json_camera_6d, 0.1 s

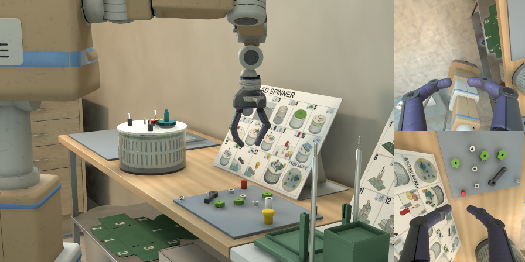R 146 29 1590, 1 98 20, -97 6 -26, 30, tips 0 -24 146, 0 23 147. L -590 -136 1875, -1 98 19, 97 -4 23, 26, tips 0 22 130, 0 -21 130. Base. Camera 500, -1 -98 -21
{"right": {"position": [0.146, 0.029, 1.590], "rotation": [0.262, 0.193, -0.945, -0.965, 0.060, -0.255], "gripper": 0.030, "thumb": [0.000, -0.024, 0.146], "index": [0.000, 0.023, 0.147]}, "left": {"position": [-0.590, -0.136, 1.875], "rotation": [-0.231, -0.188, 0.955, 0.973, -0.036, 0.229], "gripper": 0.026, "thumb": [0.000, 0.022, 0.130], "index": [0.000, -0.021, 0.130]}, "base": [0.000, 0.000, 0.000]}

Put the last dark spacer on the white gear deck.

{"right": {"position": [0.189, 0.057, 1.541], "rotation": [0.090, 0.199, -0.976, -0.996, 0.032, -0.086], "gripper": 0.030, "thumb": [0.000, -0.023, 0.146], "index": [0.000, 0.022, 0.147]}, "left": {"position": [-0.590, -0.136, 1.876], "rotation": [-0.231, -0.189, 0.955, 0.973, -0.035, 0.228], "gripper": 0.027, "thumb": [0.000, 0.022, 0.130], "index": [0.000, -0.021, 0.130]}, "base": [0.000, 0.000, 0.000]}
